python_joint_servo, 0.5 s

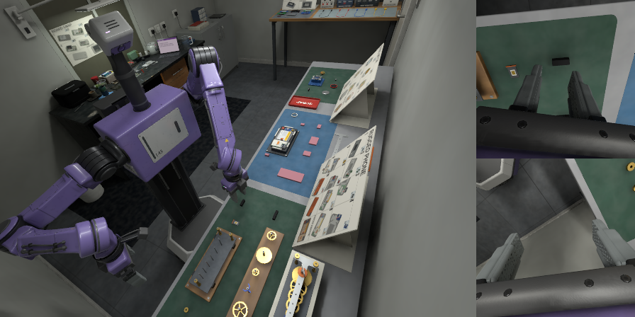R joints 148 99 43 127 43 130 -90, 368 -391 142, 0 0 -100, 97 -25 0, 94. L joints 142 -12 30 101 -3 -49 49, 448 17 75, 0 1 -100, 11 99 1, 37. Torso joints 712. Base. Camera 836 -328 801, -50 49 -71, 79 60 -14
right.servo_j([2.590, 1.728, 0.745, 2.221, 0.755, 2.261, -1.579])
right.gripper.move(0.094)
left.servo_j([2.484, -0.201, 0.527, 1.766, -0.044, -0.855, 0.851])
left.gripper.move(0.037)
torso.move(0.712)
base.move(0.000, 0.000, 0.000)

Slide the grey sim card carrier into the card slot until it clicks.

right.servo_j([2.589, 1.731, 0.746, 2.220, 0.754, 2.262, -1.583])
left.servo_j([2.316, -0.040, 0.716, 1.714, -0.404, -0.991, 1.263])
